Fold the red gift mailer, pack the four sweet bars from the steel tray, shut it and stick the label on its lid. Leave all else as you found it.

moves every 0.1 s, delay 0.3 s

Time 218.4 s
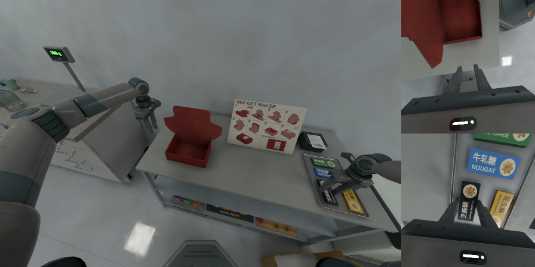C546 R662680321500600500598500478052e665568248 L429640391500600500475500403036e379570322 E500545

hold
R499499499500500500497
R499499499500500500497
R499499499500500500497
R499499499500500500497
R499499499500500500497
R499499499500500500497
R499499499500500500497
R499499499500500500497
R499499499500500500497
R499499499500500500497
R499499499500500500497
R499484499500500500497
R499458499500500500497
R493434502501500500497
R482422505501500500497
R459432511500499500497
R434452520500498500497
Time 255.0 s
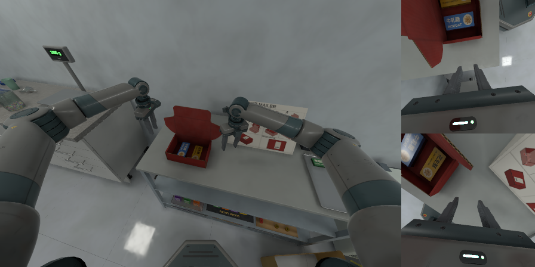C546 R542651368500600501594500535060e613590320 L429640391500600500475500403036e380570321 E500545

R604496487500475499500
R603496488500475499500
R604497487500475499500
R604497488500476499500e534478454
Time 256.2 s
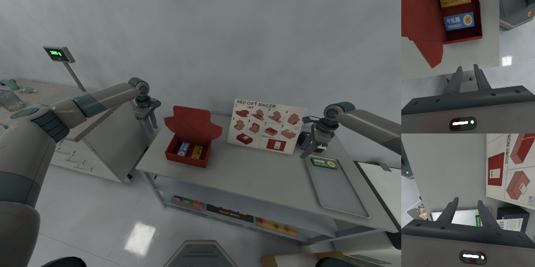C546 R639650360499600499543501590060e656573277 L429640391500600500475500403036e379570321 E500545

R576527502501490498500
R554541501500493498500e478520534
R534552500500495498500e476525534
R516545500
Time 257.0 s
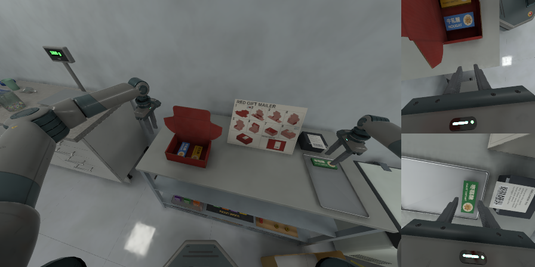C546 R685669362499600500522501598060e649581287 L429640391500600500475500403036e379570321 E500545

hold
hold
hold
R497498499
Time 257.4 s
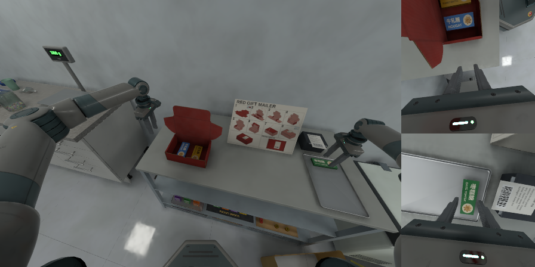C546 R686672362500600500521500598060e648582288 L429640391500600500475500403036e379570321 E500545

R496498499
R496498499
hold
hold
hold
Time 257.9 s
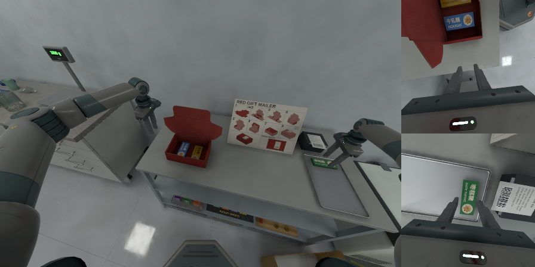C546 R685672362500600500521500598060e648582288 L429640391500600500475500403036e379570321 E500545

R498509499500499500504
R498518500500498500500
R498523500
R499521500
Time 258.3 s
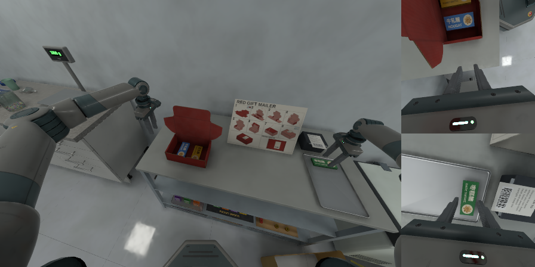C546 R685672362500600500521500598061e648582287 L429640391500600500475500403036e379570321 E500545

R498514499
hold
hold
hold
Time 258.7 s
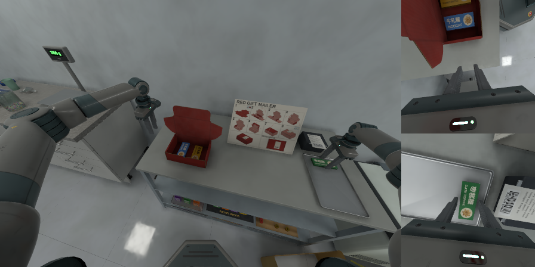C546 R684679362500600500520500598064e645585290 L429640391500600500475500403036e379570321 E500545

R499498499
R499498499501500500497
R499498499501500500497
hold
R499498499500500500500
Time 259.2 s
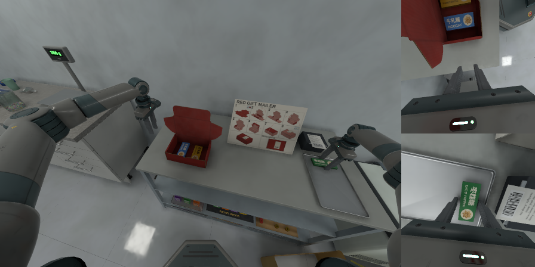C546 R684681362500600500520500598064e645587291 L429640391500600500475500403036e379570321 E500545

hold
R498498499
R498498499500500500497
hold
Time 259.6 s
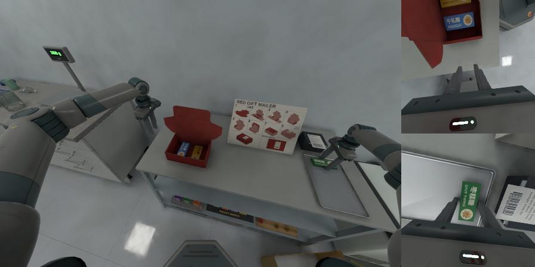C546 R685681362500600500520500598064e645587290 L429640391500600500475500403036e379570321 E500545

R499498498500500500497
hold
R499498498500500500497
hold
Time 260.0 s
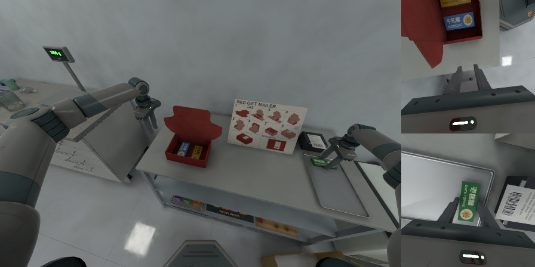C546 R685681362500600500520500598054e645587291 L429640391500600500475500403036e379570321 E500545

R498498499500500499497
hold
hold
R499498498500500500497
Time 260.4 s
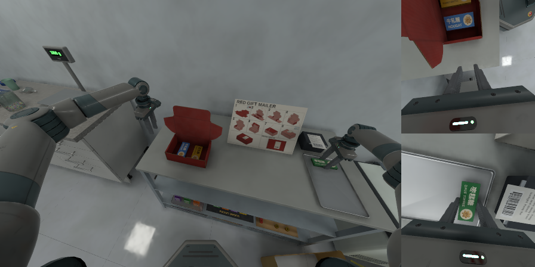C546 R685681362500600500520500598052e645587291 L429640391500600500475500403036e379570321 E500545

R499498499500500500497
R499498499500500500497
R499498499500500500497
R498498498500500500497
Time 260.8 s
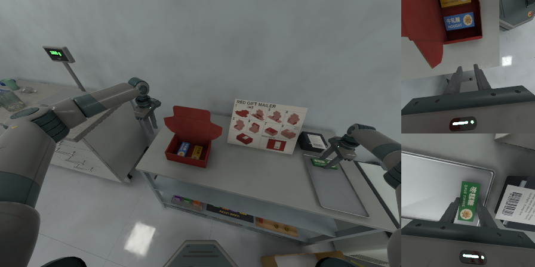C546 R684681362500600500520500598052e645587291 L429640391500600500475500403036e379570321 E500545

R498498498500500500497
R498498498500500500497
hold
R499498499500500500497
R499494499500500500497
R499472499501500500497
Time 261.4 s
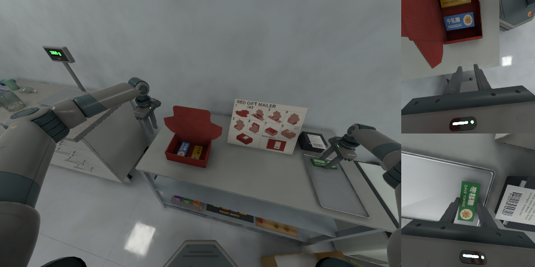C546 R684681362500600500520500598052e645587291 L429640391500600500475500403036e379570321 E500545

R497446499501500499497
R488427497500501499497
R475422496500503500497e524461474
R452437495500506500497e520471474
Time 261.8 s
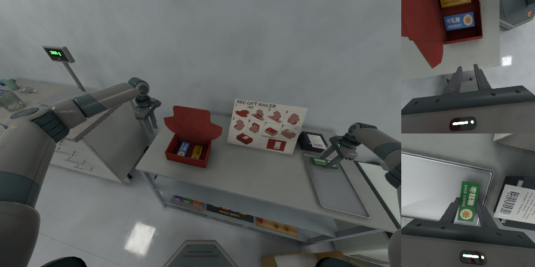C546 R684677362500600500520500598052e645586290 L429640391500600500475500403036e379570321 E500545

R431456495500509501497e515479477
R413474494500511501497
R403483494500513501500
R398488494500515501500
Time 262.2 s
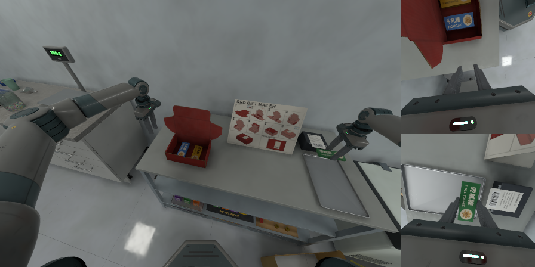C546 R676656362501600501523499597052e654575281 L429640391500600500475500403036e379570321 E500545

R395491496499518501500
R394494499499520501500e488508524
R393496501499523501500
R394498503500525501500
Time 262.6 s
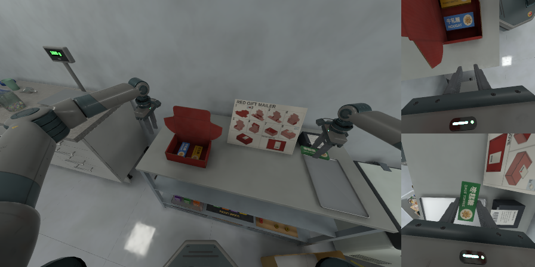C546 R647650360501600501537499593052e657572275 L429640391500600500475500403036e379570321 E500545

R394500505500527501500
R394501506500528501500
R395501506500529501500e459520554
R395501507500530501500e453520556
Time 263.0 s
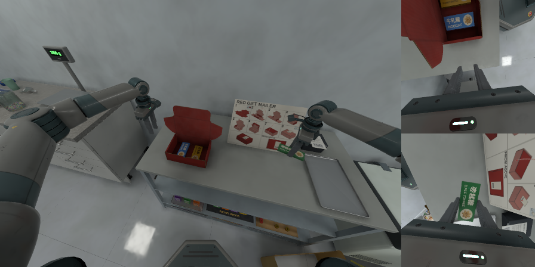C546 R615649361501600500558499581052e653575283 L429640391500600500475500403036e380570321 E500545

R395501507500530501500e447521556
R395501507500530501500e441523555
R396501506501530501500e435521554
R396501506501530500500
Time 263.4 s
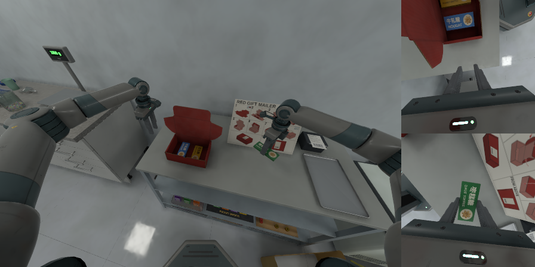C546 R583650363501600500580499559052e642581298 L429640391500600500475500403036e380570321 E500545

R396501507501530500500
R397500508500530500500
R397500510500529501500
R402498514501527501500
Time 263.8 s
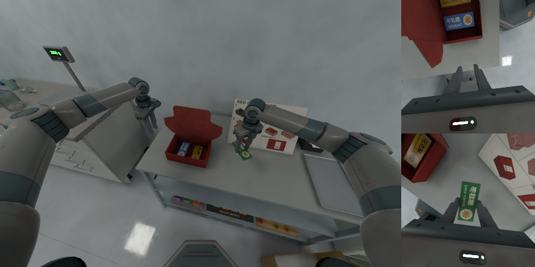C546 R551651365501600500595499531052e623587314 L429640391500600500475500403036e380570321 E500545

R408497519501525501500e413503530
R415496525501523501500
R422497529501521501500
R438511526501516500500
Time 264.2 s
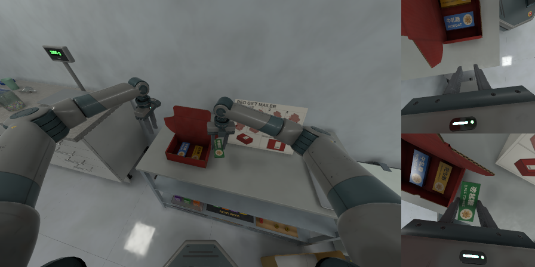C546 R519651369501600499600499500052e597593328 L429640391500600500475500403036e380570321 E500545

R458527518501511500500
R479530510
hold
R500510501
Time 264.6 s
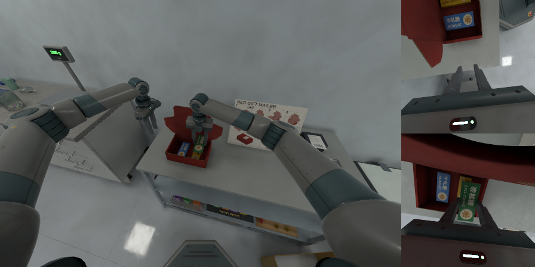C546 R496652377501600499598499479052e571592334 L430640391500600500475500403036e380570321 E500545

hold
R501500499501500501497
R500499499500500500497
R501499499500500500497
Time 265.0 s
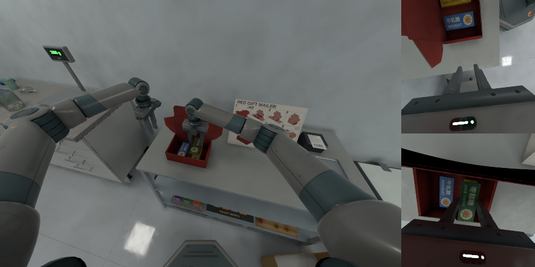C546 R492659379501600500597499476052e564595334 L430640391500600500475500403036e380570321 E500545

R501499499500500500497
R501499499500500500497
R501499499500500500497
R501499499500500500497
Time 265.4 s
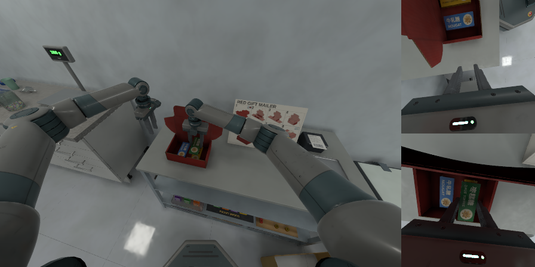C546 R492659379501600500597499476052e564595334 L430640391500600500475500403036e380570321 E500545

R501498499500500500497
R501498499500500500497
R501498499500500500497
R501499499500500501497
R501505499501500501497
R502522499
R502537498500499500500
R503545498e493518493
R502542499
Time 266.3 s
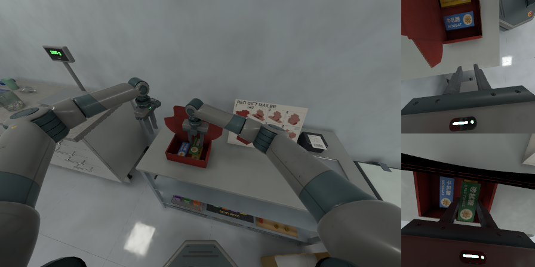C546 R492660379500600500597500475052e564596333 L430640391500600500475500403036e380570321 E500545

R502533499
R502522499
R501511499
hold
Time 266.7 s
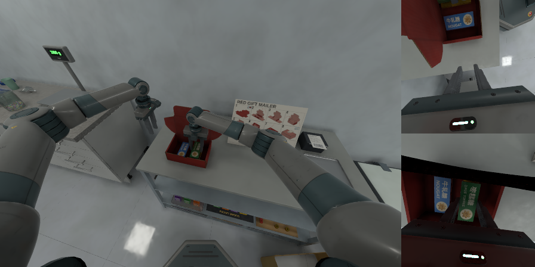C546 R492672379500600500597500476052e563601331 L430640391500600500475500403036e380570321 E500545

hold
hold
hold
hold
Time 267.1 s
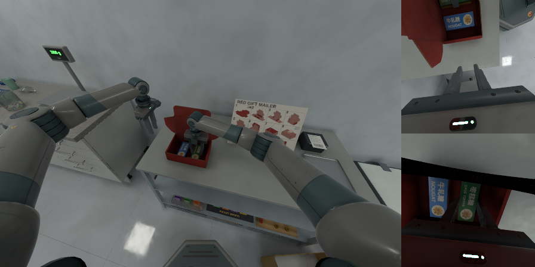C546 R492677379500600500597500476052e562603330 L430640391500600500475500403036e380570321 E500545

hold
R503500498
hold
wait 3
R502500499500500500511 L504495503
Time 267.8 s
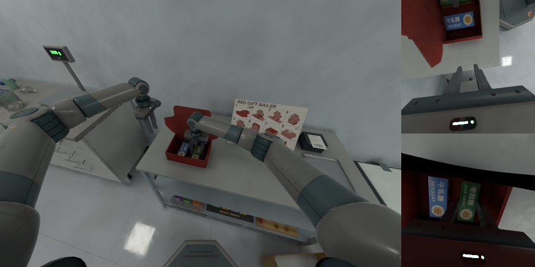C546 R493678379500600500597500476052e563603330 L430640391500600500475500403036e380570321 E500545

R502496499 L508492506
R502474499 L511489510
R502448499 L512488511
R505428497500496500500 L512488511
R510421494500489500492e517462514 L513488511
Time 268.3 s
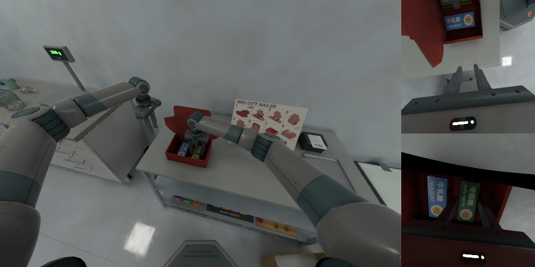C546 R493678379500600500597500476063e563603330 L430639392500600500475500403036e381569322 E500545

R522427489500478500500e529463511 L512488511
R533435485500467500493e538464508 L513488512
R541444482500460500500 L513488512
R544449481499456499494 L513488512
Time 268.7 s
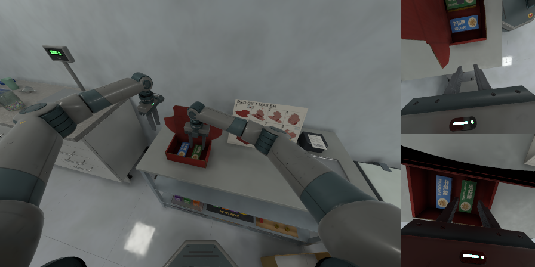C546 R494660378500600500598500480055e567596333 L434636395500600500475500403036e386568325 E500545

R544454485499454499500 L513488511501499500500
R541459491499454499497e537466499 L511488511
R537465501499454499500e531466499 L512488512
R534471511499454500500 L511487512
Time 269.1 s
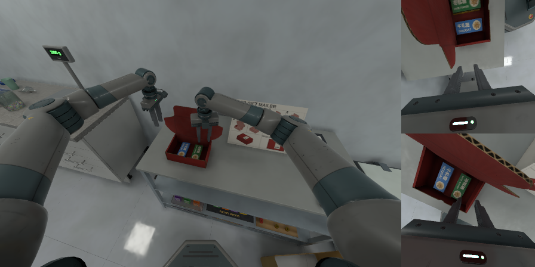C546 R504641374500600501598500517042e580585335 L437633400500600500475500403036e391566328 E500545

R529479522499454500500 L512487512
R526484532499454500497 L512488512
R523489539500454500500 L512488512
R521492541501456500500 L511489511
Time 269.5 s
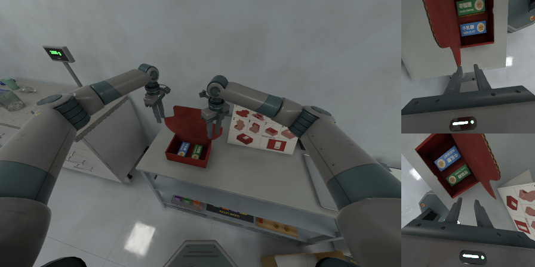C546 R516630373500600501578499562039e591575335 L441629404500600500476500403036e396564330 E500545

R515494531501468500500 L508491507
R509496517501481499500
hold
L501498499500500500500
